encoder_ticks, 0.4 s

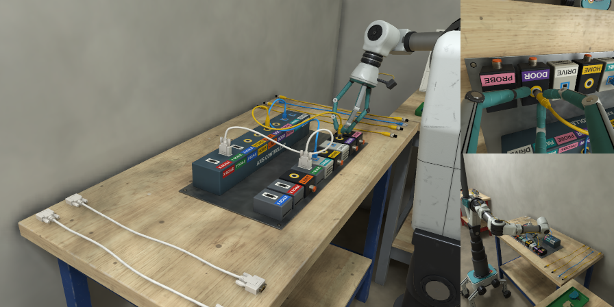R joints 109 101 -115 84 -72 78 99, 382 -573 76, 16 31 -94, 47 81 35, 21, tips 0 -18 199, 11 11 201, -10 14 201. Torso joints 371. Base. Camera -21 609 532, 53 -74 -41, -82 -58 0
3286,3202,737,3000,1230,2936,3180,21,0,-18,199,11,11,201,-10,14,201,371,0,0,2048

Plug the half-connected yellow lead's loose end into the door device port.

3284,3201,734,3000,1227,2933,3181,24,0,-20,199,12,11,201,-12,15,201,371,0,0,2048
